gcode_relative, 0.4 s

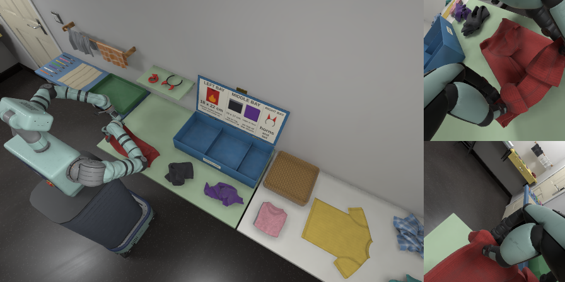R 340 122 110, 1 13 -99, 0 99 13, 2, tips 12 34 103, 16 49 105, 2 49 104. L 452 124 110, 1 6 -100, 0 100 6, 2, tips 13 -34 103, 15 -48 104, 4 -48 104. Base. Camera -81 -924 1385, 48 28 -83, 51 -86 1

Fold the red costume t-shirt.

T1 G91 G1 X-0.6 Y-36.6 Z23.7 A3.6 B0.2 C0.4 S0.0
T2 G91 G1 X-1.2 Y-37.3 Z23.3 A1.6 B0.1 C0.1 S0.0
